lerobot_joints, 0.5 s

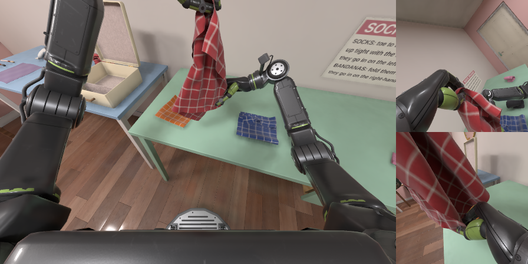R joints 53 25 -25 81 91 -86 13, 510 -78 379, -47 60 -64, 78 62 0, 0, tips 15 42 125, 21 51 126, 4 54 127, -13 47 122, -27 49 110. L joints 85 23 -39 85 107 -61 -19, 489 -29 657, 13 -69 -71, -12 70 -70, 0, tips 16 -49 120, 19 -61 126, 3 -55 124, -13 -52 122, -28 -54 109. Torso joints 396. Base. Head 0 52. Camera 94 -2 720, 62 0 -79, 0 -100 0
{"right_j1.pos": 52.6, "right_j2.pos": 25.0, "right_j3.pos": -24.7, "right_j4.pos": 80.8, "right_j5.pos": 91.4, "right_j6.pos": -86.0, "right_j7.pos": 13.4, "right_grip.pos": 0, "right_thumb_x.pos": 15.4, "right_thumb_y.pos": 42.5, "right_thumb_z.pos": 124.7, "right_index_x.pos": 21.0, "right_index_y.pos": 50.8, "right_index_z.pos": 125.8, "right_middle_x.pos": 3.6, "right_middle_y.pos": 53.9, "right_middle_z.pos": 127.1, "right_ring_x.pos": -12.9, "right_ring_y.pos": 46.9, "right_ring_z.pos": 121.9, "right_little_x.pos": -27.4, "right_little_y.pos": 48.7, "right_little_z.pos": 109.5, "left_j1.pos": 85.1, "left_j2.pos": 23.2, "left_j3.pos": -38.8, "left_j4.pos": 85.3, "left_j5.pos": 106.7, "left_j6.pos": -60.8, "left_j7.pos": -19.3, "left_grip.pos": 0, "left_thumb_x.pos": 16.0, "left_thumb_y.pos": -49.4, "left_thumb_z.pos": 119.8, "left_index_x.pos": 19.5, "left_index_y.pos": -61.1, "left_index_z.pos": 126.2, "left_middle_x.pos": 3.4, "left_middle_y.pos": -54.5, "left_middle_z.pos": 123.7, "left_ring_x.pos": -12.6, "left_ring_y.pos": -52.3, "left_ring_z.pos": 121.8, "left_little_x.pos": -27.9, "left_little_y.pos": -53.9, "left_little_z.pos": 109.3, "t1.pos": 395.7, "forward.pos": 0.0, "left.pos": 0.0, "turn_left.pos": 0.0, "pan.pos": 0.0, "tilt.pos": 52.0}

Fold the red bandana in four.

{"right_j1.pos": 52.5, "right_j2.pos": 25.1, "right_j3.pos": -24.6, "right_j4.pos": 81.0, "right_j5.pos": 91.5, "right_j6.pos": -86.0, "right_j7.pos": 13.5, "right_grip.pos": 0, "right_thumb_x.pos": 19.4, "right_thumb_y.pos": 77.6, "right_thumb_z.pos": 106.0, "right_index_x.pos": 18.8, "right_index_y.pos": 30.2, "right_index_z.pos": 116.1, "right_middle_x.pos": 5.3, "right_middle_y.pos": 40.8, "right_middle_z.pos": 120.2, "right_ring_x.pos": -13.0, "right_ring_y.pos": 47.6, "right_ring_z.pos": 122.0, "right_little_x.pos": -27.5, "right_little_y.pos": 49.4, "right_little_z.pos": 109.6, "left_j1.pos": 85.1, "left_j2.pos": 23.2, "left_j3.pos": -38.8, "left_j4.pos": 85.5, "left_j5.pos": 106.7, "left_j6.pos": -60.7, "left_j7.pos": -19.2, "left_grip.pos": 0, "left_thumb_x.pos": 19.2, "left_thumb_y.pos": -68.2, "left_thumb_z.pos": 109.5, "left_index_x.pos": 19.5, "left_index_y.pos": -39.6, "left_index_z.pos": 117.7, "left_middle_x.pos": 4.3, "left_middle_y.pos": -48.7, "left_middle_z.pos": 120.7, "left_ring_x.pos": -12.6, "left_ring_y.pos": -52.6, "left_ring_z.pos": 121.8, "left_little_x.pos": -27.8, "left_little_y.pos": -54.3, "left_little_z.pos": 109.3, "t1.pos": 395.7, "forward.pos": -16.8, "left.pos": -14.2, "turn_left.pos": 2.0, "pan.pos": 0.0, "tilt.pos": 52.0}
